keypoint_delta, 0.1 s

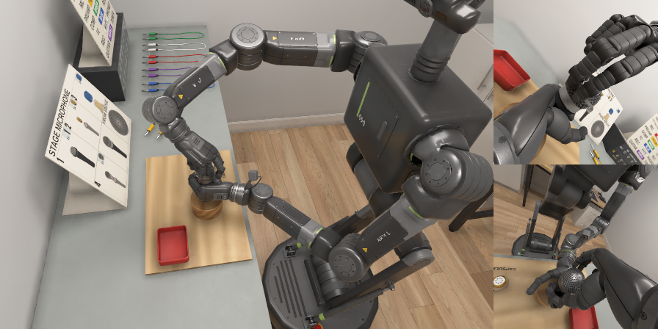R -80 765 660, 0 100 0, 94 0 -34, 57, tips 15 11 124, 23 84 126, 7 82 126, -10 40 66, -21 39 60. L -123 822 708, -65 -7 76, 76 0 65, 7, tips 15 -16 124, 17 -38 88, 5 -38 71, -10 -34 65, -20 -32 64. Base. Camera 951, 4 74 67, 100 -5 0

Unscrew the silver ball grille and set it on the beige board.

R501500500505500495493500504t500504500i500496500m500494500r500500500l500500500 L500499500503502503496502497t500500500i500500500m500497494r499497494l502500500 B500500500
